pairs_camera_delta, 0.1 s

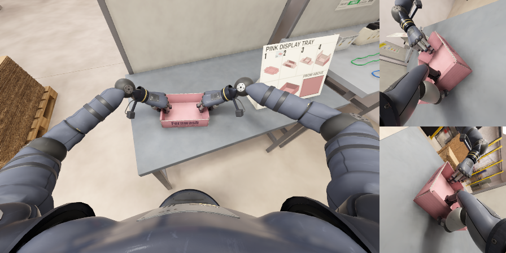R 83 -86 680, -13 29 95, -99 -1 -14, 15, tips 15 35 122, 23 66 125, 6 64 124, -10 44 56, -22 41 51. L -135 -80 683, 4 29 96, -100 4 3, 4, tips 14 -35 124, 22 -55 123, 6 -54 123, -10 -44 55, -22 -42 51. Base. Camera 553, 0 -55 -84

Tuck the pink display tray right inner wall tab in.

R: position x=+0 y=+14 z=+22 rotation rx=-1.3 ry=+2.2 rz=-0.2 grip=-15 thumb thumb_x=+3 thumb_y=+21 thumb_z=-8 index index_x=-2 index_y=-12 index_z=-4 middle middle_x=-1 middle_y=-8 middle_z=-3 ring ring_x=+0 ring_y=-2 ring_z=+1 little little_x=+0 little_y=+0 little_z=+1 | L: position x=+0 y=+6 z=+10 rotation rx=-1.3 ry=+0.4 rz=-0.2 grip=-3 thumb thumb_x=+4 thumb_y=-31 thumb_z=-14 index index_x=-1 index_y=+8 index_z=-3 middle middle_x=+0 middle_y=+10 middle_z=-4 ring ring_x=+0 ring_y=+1 ring_z=+1 little little_x=+0 little_y=+0 little_z=+0 | base forward=+0 left=+0 turn_left=+0.0
